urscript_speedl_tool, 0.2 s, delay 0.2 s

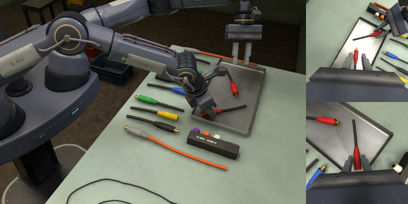R 196 618 653, 47 87 14, 28 0 -96, 28. L 306 508 790, -2 87 -50, -100 -1 3, 29. Camera 640, 0 66 75, 100 -1 0

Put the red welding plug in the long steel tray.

speedl(in_tool([0.017, 0.002, -0.035, 0.00, 0.00, 0.00]), a=5) # right
rq_move(173) # right
speedl(in_tool([0.000, 0.000, 0.000, 0.00, 0.00, 0.00]), a=5) # left
rq_move(189) # left
